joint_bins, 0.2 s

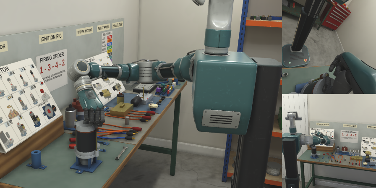R joints 67 46 -66 93 112 -97 -86, 460 -131 178, -1 0 -100, -69 73 1, 7, tips 18 31 106, 18 62 108, 7 44 74, -10 41 66, -22 40 58. Torso joints 786. Base. Camera 159 1017 656, 11 -95 -28, -99 -13 4

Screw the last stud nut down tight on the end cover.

128 128 128 128 128 128 128 19 128 128 128 128 128 128 128 128 128 128 128 128 128 128 128 128 128 128 128
